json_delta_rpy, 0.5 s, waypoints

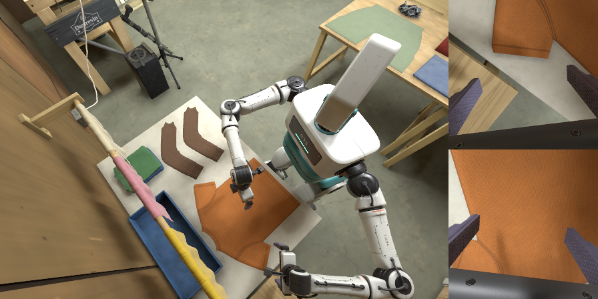R 437 49 118, 0 0 -100, 0 100 0, 128. L 413 366 83, -1 -20 -98, -40 -90 19, 128. Base. Camera 571 272 1152, -13 -40 -91, -92 39 -4

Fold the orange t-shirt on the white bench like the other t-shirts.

{"right": {"position": {"x": 0.0, "y": 0.0, "z": 0.3}}, "left": {"position": {"x": 42.1, "y": -22.3, "z": 2.6}, "rotation": {"roll": 10.4, "pitch": -0.9, "yaw": -15.3}}, "base": {"forward": 0.1, "left": 0.0, "turn_left": 0.0}}
